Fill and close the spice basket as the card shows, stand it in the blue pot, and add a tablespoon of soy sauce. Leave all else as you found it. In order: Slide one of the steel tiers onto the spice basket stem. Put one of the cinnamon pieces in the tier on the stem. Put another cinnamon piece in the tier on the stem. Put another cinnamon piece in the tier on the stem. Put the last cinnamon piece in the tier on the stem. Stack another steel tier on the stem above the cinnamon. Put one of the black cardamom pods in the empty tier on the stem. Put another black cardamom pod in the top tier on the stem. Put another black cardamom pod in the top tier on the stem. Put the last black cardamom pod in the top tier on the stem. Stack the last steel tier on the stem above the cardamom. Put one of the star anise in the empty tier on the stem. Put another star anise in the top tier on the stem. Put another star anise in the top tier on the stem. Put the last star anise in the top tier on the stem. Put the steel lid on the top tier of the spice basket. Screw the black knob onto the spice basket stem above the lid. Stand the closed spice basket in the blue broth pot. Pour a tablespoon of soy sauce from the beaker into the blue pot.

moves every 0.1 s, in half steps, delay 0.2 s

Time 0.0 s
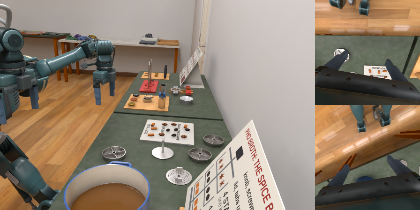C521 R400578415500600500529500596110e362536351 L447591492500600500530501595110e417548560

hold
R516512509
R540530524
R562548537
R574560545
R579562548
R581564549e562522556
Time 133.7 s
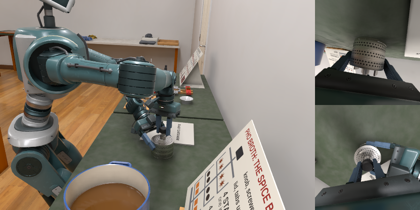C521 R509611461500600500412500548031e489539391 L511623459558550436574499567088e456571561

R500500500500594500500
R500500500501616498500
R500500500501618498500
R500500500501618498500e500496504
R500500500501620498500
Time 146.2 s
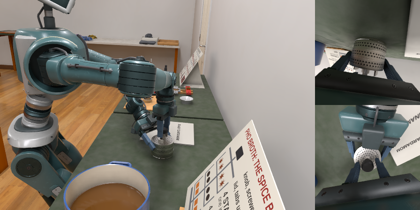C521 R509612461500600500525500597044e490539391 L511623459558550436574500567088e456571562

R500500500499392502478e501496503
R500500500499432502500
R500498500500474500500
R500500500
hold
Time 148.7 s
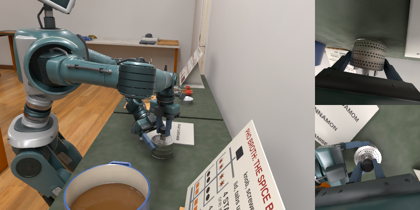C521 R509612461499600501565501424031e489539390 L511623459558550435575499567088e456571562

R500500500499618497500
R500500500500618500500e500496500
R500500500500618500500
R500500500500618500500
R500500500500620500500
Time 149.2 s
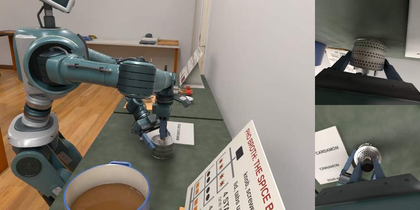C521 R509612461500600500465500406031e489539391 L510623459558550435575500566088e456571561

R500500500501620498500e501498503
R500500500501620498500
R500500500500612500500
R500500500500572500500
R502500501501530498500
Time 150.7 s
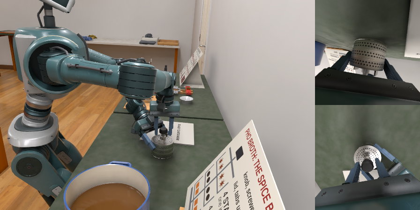C521 R509612461500600500402500482044e490540391 L511623459558550436574500567088e456571561

R500500500499382502500
R500500500500380500500e499494502
R498500499500388500478
R500498500500430500500
R500498500500474500500
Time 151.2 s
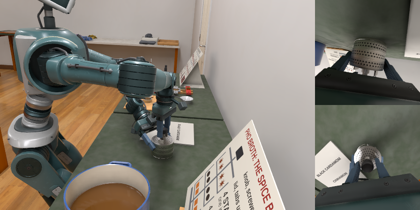C521 R509612461500600500468500405042e489539391 L511623459558550436574500567088e457571562

hold
hold
hold
R500502500500508500500
R500502500500548500500
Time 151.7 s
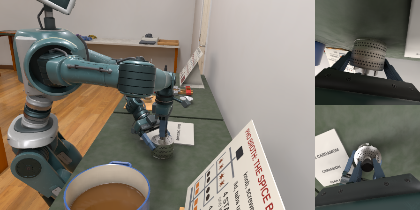C521 R509612461500600500478500402031e489539391 L511623459558550436574500567088e457571562

R500502500500596500500
R500500500501618498500e501496503
R500500500501624498500
R502500501500622500500
R502500501500614500500
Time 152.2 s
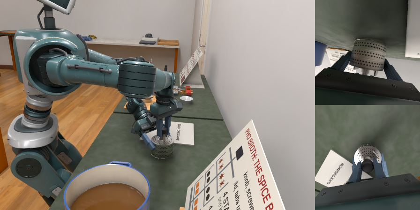C521 R509612461501600500417500445032e490539391 L510623459557550435575500566088e457570562

R502500501501574498500
R500500500501532498500
hold
hold
L500498500500498500520
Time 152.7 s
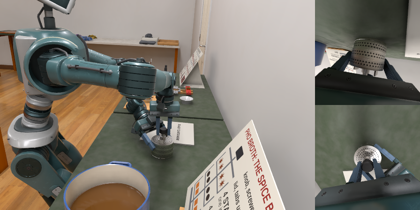C521 R509612461500600500400500496031e490540391 L511623459558550435575500566088e457571562

hold
hold
hold
hold
hold
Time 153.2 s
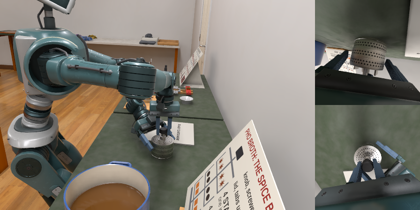C521 R509612461500600500400500497031e490540391 L511623459558550436574500567108e457571562

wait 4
R500496500 L498498506
R500468500 L482484523
R501432498e492470492 L462466543
R499402493e485458485 L446454562500498500500
R494392478 L439454576500494500500
R486412446 L442460586500488500500e456482588
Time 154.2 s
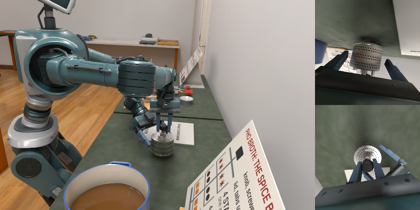C521 R509603460500600499400500497031e488535389 L505618465558550436574499567108e454567572

R480436415 L447468593498484499500e447488584
R475452400 L449472594500482500500
R474456398 L453476591499484502500
R473456399 L463480571500486500500
R473456399499502502500 L475488548500490500500
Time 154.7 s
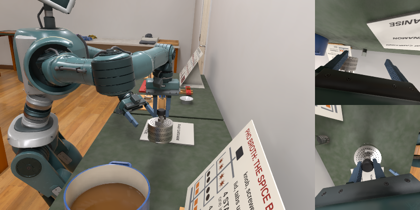C521 R504585441501600500400501496031e471535371 L490609489566550444565500576108e439564594

R471454399 L488494523
R468452402500504500500
R463452404500506500500
R462456406500508500500
R464474415500506500500e431522479
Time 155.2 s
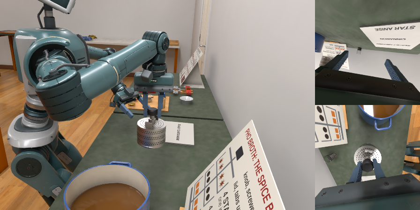C521 R497573415500600500400500499031e450544359 L486606498569550447561500579108e434564599

R469490426500504500500e429504483
R470498428e426498486
R465502418500504500500e413496489
R460506405e400488495
R457506397e393474500
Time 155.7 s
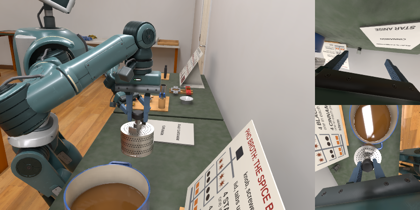C521 R488570393500600500400500502031e429547355 L486606498569550447561500579108e434564599

R458510400498502499500e398460511
R465530420497504501500e413450515
R476552444e439458515
R488562471
R496560490
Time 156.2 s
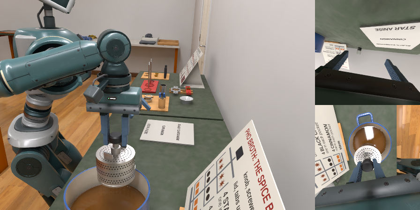C521 R478576369500600500400500506031e405537357 L486606498569550447561500579108e434564599

R498558499
R499558502
R499560502e503508499
R500558500e505512498
R500558500
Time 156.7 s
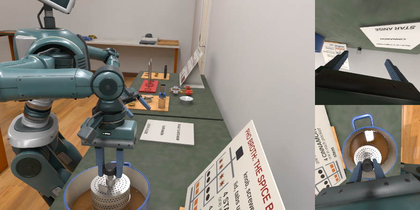C521 R477594367500600500400500506031e402537358 L486606498569550447561500579108e434564599

R498556499
R497550501
R500538500
R500520500
hold
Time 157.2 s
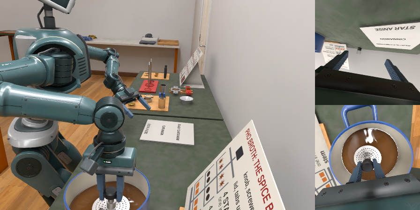C521 R477610367500600500400500506031e404538357 L486606498569550447561500579108e434564599

hold
hold
hold
hold
hold
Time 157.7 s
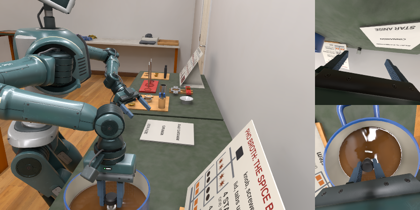C521 R477611367500600501400500506031e404538357 L486606498569550447561500579108e434564599

hold
hold
hold
R500500500500498500519
hold
